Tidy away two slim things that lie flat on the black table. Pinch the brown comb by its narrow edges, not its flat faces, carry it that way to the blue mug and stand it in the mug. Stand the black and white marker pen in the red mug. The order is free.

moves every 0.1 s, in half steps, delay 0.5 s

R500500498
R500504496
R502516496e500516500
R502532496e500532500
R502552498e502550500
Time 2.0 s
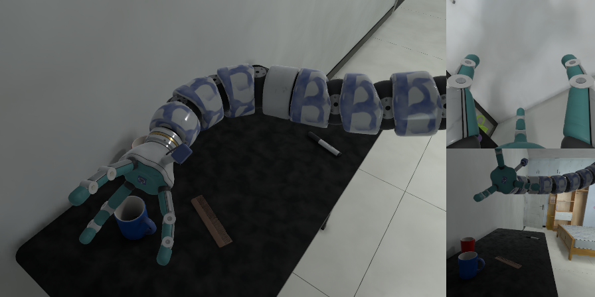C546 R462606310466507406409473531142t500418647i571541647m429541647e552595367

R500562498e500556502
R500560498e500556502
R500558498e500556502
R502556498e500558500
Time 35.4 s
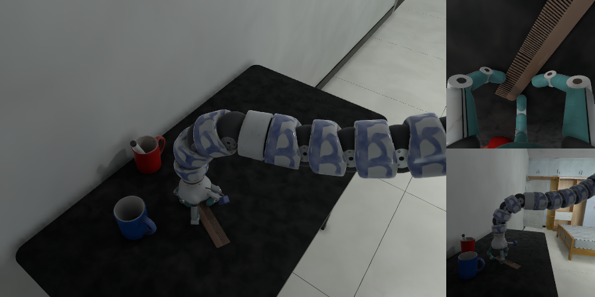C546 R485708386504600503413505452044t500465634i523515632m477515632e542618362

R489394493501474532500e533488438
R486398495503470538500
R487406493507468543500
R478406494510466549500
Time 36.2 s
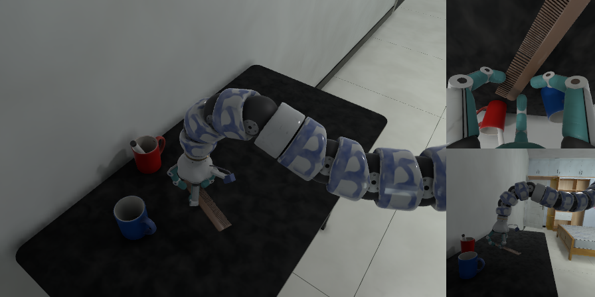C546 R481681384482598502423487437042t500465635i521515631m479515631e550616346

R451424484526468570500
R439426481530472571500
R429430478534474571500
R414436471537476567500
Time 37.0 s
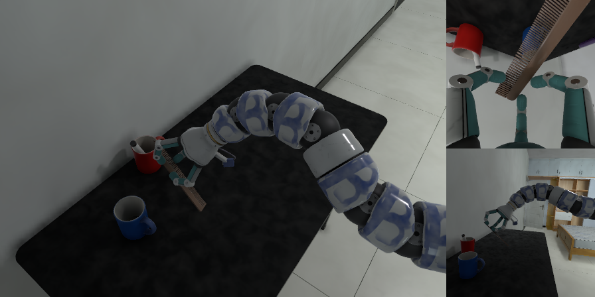C546 R466654380422563501472467410042t500465635i521515631m479515631e564624330

R424502474515496519500
R449504484507500511500
hold
hold
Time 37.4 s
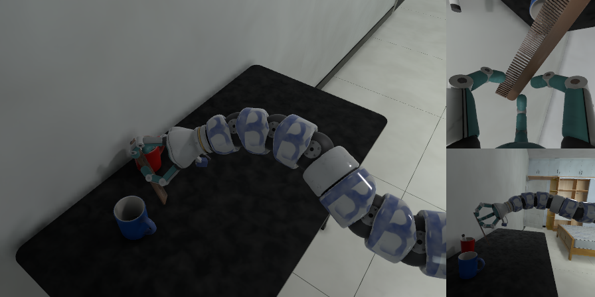C546 R448643375405531500494482402042t500464635i521515631m479515631e565632332

R496500496
hold
hold
R500518496
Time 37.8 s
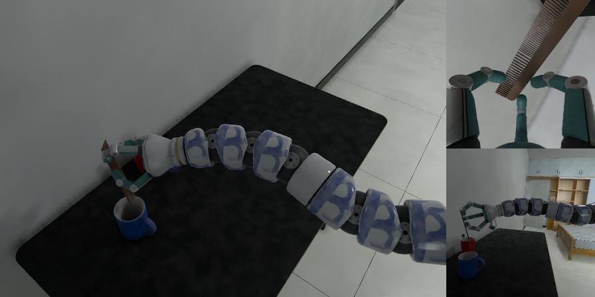C546 R438643372403523500497488401042t500465635i521515631m479515631e562634335

R500538496
R502562494
R504576494502498500500e513530513
R506586494e515538513
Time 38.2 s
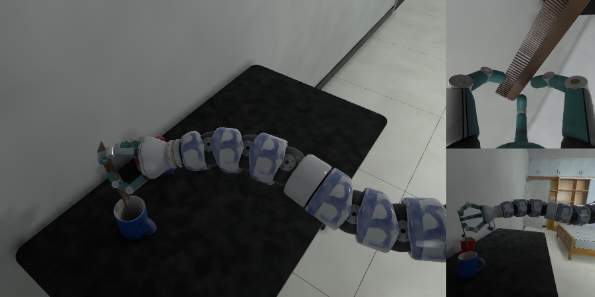C546 R437644372403522501496488401042t500465635i521515631m479515631e562634336

R508592495e517548515
R508588495e517552515
R508578497e515548515
R504558496e511538513
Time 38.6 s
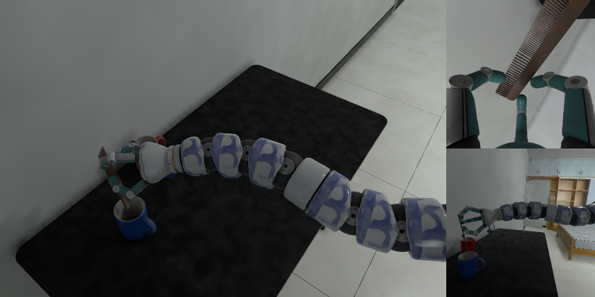C546 R437650371402522500497488401042t500465635i521515631m479515631e563638337

R502544498
R502528498
hold
hold
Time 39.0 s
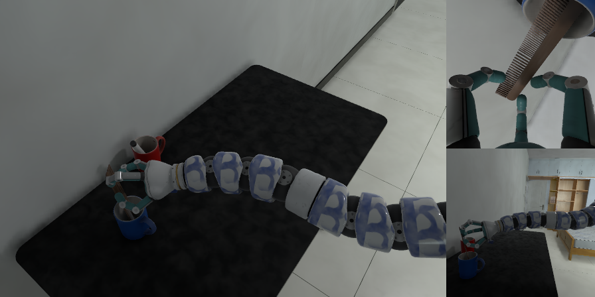C546 R438665370402522500497488401042t500465635i521515631m479515631e566646340

hold
hold
hold
hold
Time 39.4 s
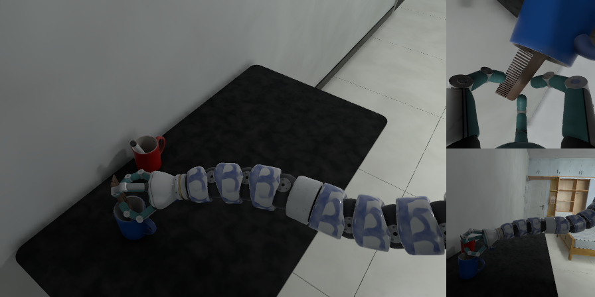C546 R439672371402522500497488401042t500465635i521515631m479515631e567650342

Ri500497499m501497499
Rt500505498i504500502m497500502
Rt500501501i509502505m492502505
Rt500499503i510503506m490503506
Ri509503505m490503505
Rt500499501i504502502m495502502
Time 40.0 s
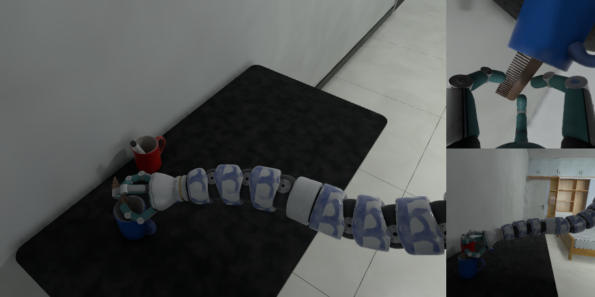C546 R439672371402522500497488401042t500465635i521515631m479515631e567650342

Rm499501500
hold
R504494498
R514484499e511508491
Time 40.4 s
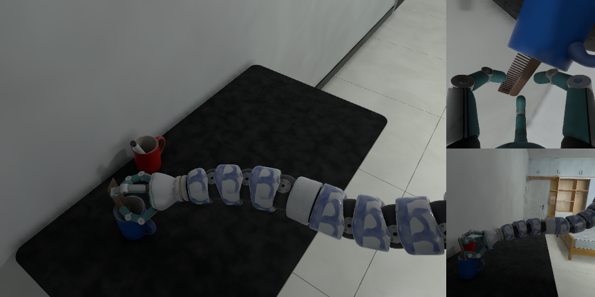C546 R439672371402522500497488401054t500464638i530517637m470517637e567650342

R526468498e520508481
R540452497e528508472
R552434500
R562428497
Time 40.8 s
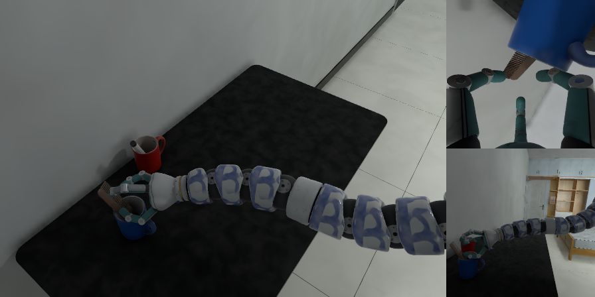C546 R439672371403522500497488401056t500464637i532518638m469518637e567650342

R568424499
R568424499
R560430501
R550446498
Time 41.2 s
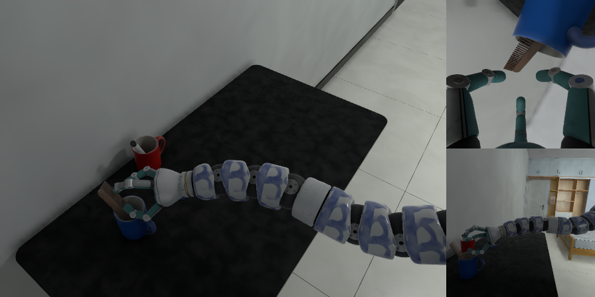C546 R445664370403523500497488401056t500464637i532518638m469518637e571651337

R536458501
hold
hold
hold
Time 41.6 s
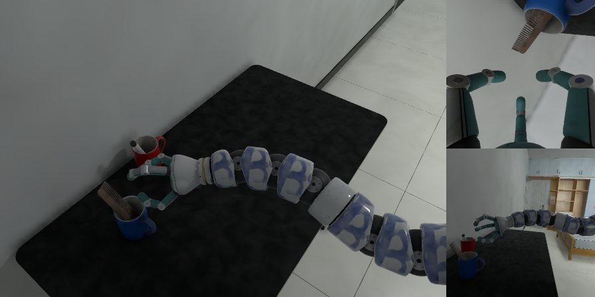C546 R455654370403523500497488401056t500464637i532518638m469518637e576649331

hold
R500498498
Rt500498503i505503506m495503507
Rt500482509i514508508m484509509
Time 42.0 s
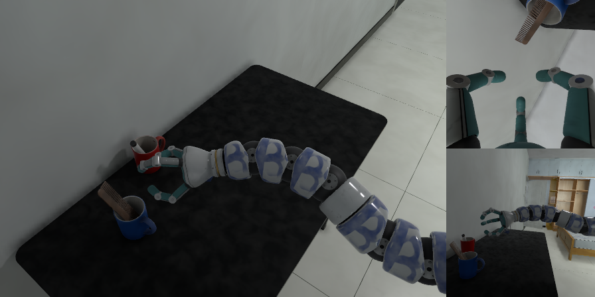C546 R459649371403522500497488401056t500464637i532518638m469518637e578648329

Rt500478509i518511508m481511508
Rt500482505i514508503
Ri508505501
Rt500496500m497501500
hold
Rt500499500
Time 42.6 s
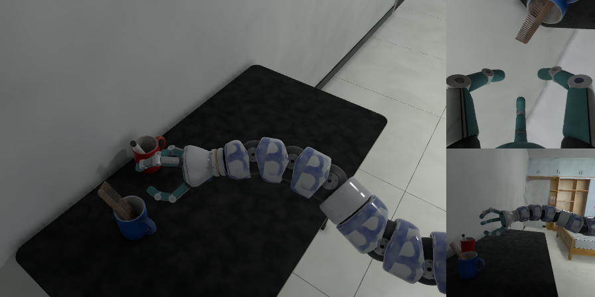C546 R459649371402522500497488401078t500454644i541523644m459524645e578648329

hold
hold
hold
hold
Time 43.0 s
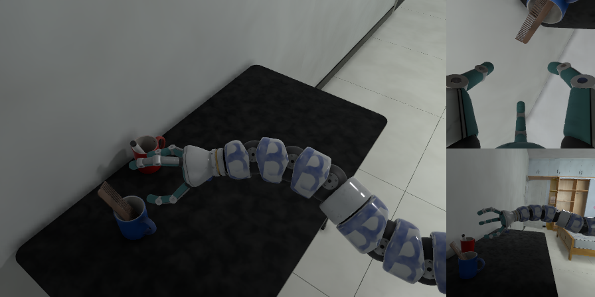C546 R459649370402522500497488401103t500441647i551530647m449530647e578648329

hold
hold
hold
hold
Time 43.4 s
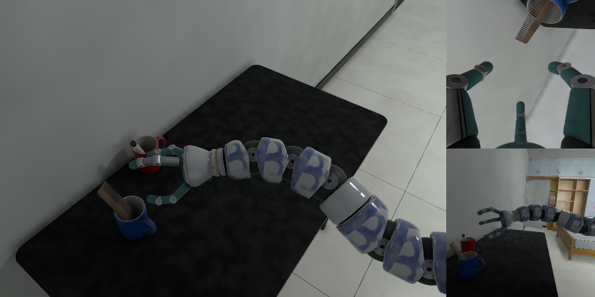C546 R459649370402522500497488401103t500440647i551530647m449530647e578648329

hold
hold
hold
hold
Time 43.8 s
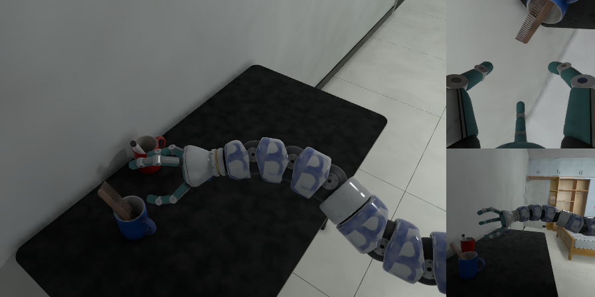C546 R459649370402522500497488401103t500440647i551530647m449530647e578648329

done
